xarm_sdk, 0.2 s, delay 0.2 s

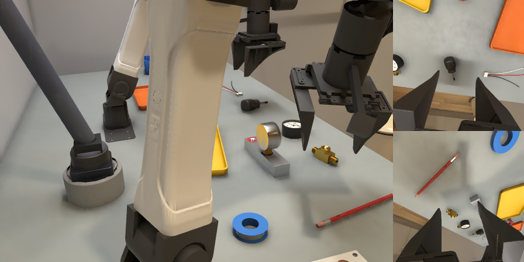R 358 -156 104, 2 33 -94, -95 31 8, 75. L 397 296 112, -1 -1 -100, 3 100 -1, 75. Camera 39 -570 351, 23 88 -41, 96 -27 -4
right.set_servo_cartesian([358.3, -155.9, 103.7, 174.9, 18.4, -110.0])
right.set_gripper_position(850)
left.set_servo_cartesian([396.9, 295.7, 111.5, -179.6, -0.5, 178.5])
left.set_gripper_position(850)

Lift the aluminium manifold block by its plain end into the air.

right.set_servo_cartesian([335.5, -97.6, 75.9, 180.3, 25.7, -87.0])
